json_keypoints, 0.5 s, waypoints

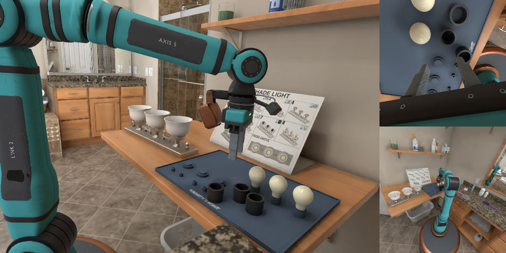R 582 -102 934, 0 1 -100, -66 -75 -1, 53. Base. Camera 299 -630 1156, 26 93 -26, 96 -26 5
{"arm": {"points": [582.0, -103.5, 1053.7, 605.7, -74.9, 933.9, 557.6, -130.0, 933.5]}, "base": [0.0, 0.0, 0.000]}

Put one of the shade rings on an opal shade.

{"arm": {"points": [601.0, -192.5, 1020.1, 626.6, -166.0, 900.2, 575.5, -218.5, 900.0]}}
